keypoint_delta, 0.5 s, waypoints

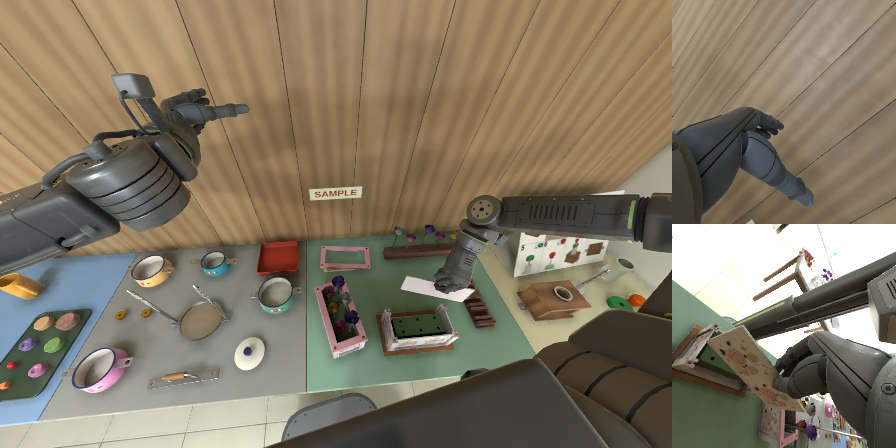R 262 520 265, -33 94 12, -23 4 -97, 0, tips 12 32 104, 20 45 105, 5 45 105, -8 33 50, -17 32 47. L -181 134 376, 55 4 84, 84 -1 -55, 81, tips 13 10 103, 18 -89 104, 3 -90 105, -11 -90 102, -24 -88 86. Base. Camera 756, 0 74 67, 100 0 0

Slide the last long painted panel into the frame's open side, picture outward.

R485549502487499478500499468t501508498i499496498m501497499r500500499l501500501 L500500500499500500499500500 B500500500
